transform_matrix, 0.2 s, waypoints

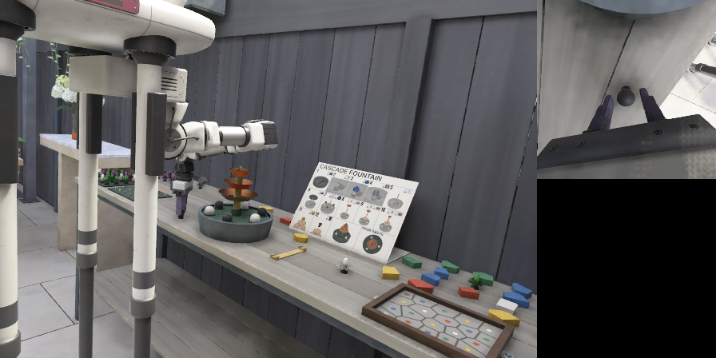R 535 317 34, -1 1 -100, -79 -61 0, 46. Base. Camera -301 -890 446, 73 66 -17, 68 -72 11
matrix: 0.612 -0.791 -0.005 0.535 -0.791 -0.612 0.007 0.317 -0.009 0.000 -1.000 0.034; gripper: 0.046
base: 0.000 0.000 0.000

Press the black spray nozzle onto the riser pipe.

matrix: 0.612 -0.791 -0.004 0.536 -0.791 -0.612 0.008 0.316 -0.009 -0.001 -1.000 0.033
